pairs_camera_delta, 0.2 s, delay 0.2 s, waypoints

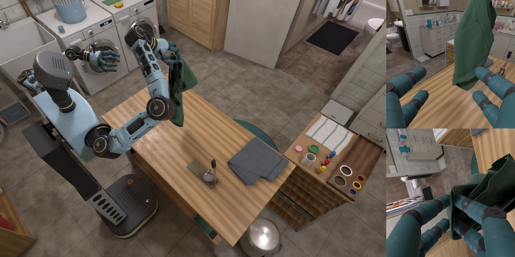R -78 -336 1061, 68 12 72, -60 66 45, 0, tips 19 -5 132, 19 10 132, -19 8 132, -19 -7 131. L -429 -367 1268, 96 18 21, -3 82 -57, 63, tips 18 39 131, 19 -39 131, -19 -39 131, -19 39 131. Base. Camera 1334, 1 -57 -82

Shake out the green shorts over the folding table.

R: position x=-4 y=+1 z=+7 rotation rx=-0.9 ry=+2.4 rz=+6.9 grip=+1 thumb thumb_x=+0 thumb_y=+27 thumb_z=-17 index index_x=+0 index_y=-40 index_z=-28 middle middle_x=+0 middle_y=-36 middle_z=-27 ring ring_x=+0 ring_y=+36 ring_z=-27 | L: position x=+0 y=+1 z=+0 rotation rx=-0.1 ry=-0.1 rz=+0.2 grip=-1 thumb thumb_x=+0 thumb_y=+0 thumb_z=+0 index index_x=+0 index_y=+0 index_z=+0 middle middle_x=+0 middle_y=-1 middle_z=+0 ring ring_x=+0 ring_y=+0 ring_z=+1 | base forward=+0 left=+0 turn_left=+0.0
